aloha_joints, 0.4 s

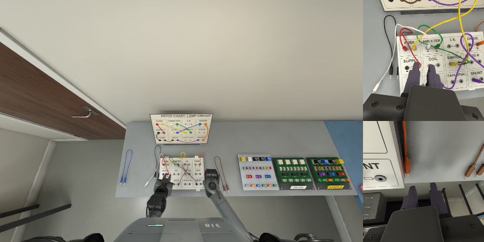R joints -28 6 -23 88 30 -90 -19, 71 -202 53, -50 -13 -86, 25 -97 0, 27. L joints -47 13 -40 118 37 -34 -14, 166 87 183, 49 -11 -86, -24 -97 -1, 17. Torso joints 729. Base. Head 0 69. Camera 216 0 1016, 36 0 -93, 0 -100 0
[-0.827, 0.234, -0.692, 2.051, 0.639, -0.596, -0.240, 0.18, -0.493, 0.113, -0.406, 1.535, 0.525, -1.574, -0.337, 0.29, 0.729, 0.000, 0.000, 0.000, -0.001, 1.200]

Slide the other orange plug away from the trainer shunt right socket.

[-0.806, 0.332, -0.609, 2.226, 0.605, -1.042, -0.369, 0.18, -0.465, 0.256, -0.615, 1.588, 0.479, -1.547, -0.348, 0.33, 0.729, 0.000, 0.000, 0.000, -0.001, 1.200]
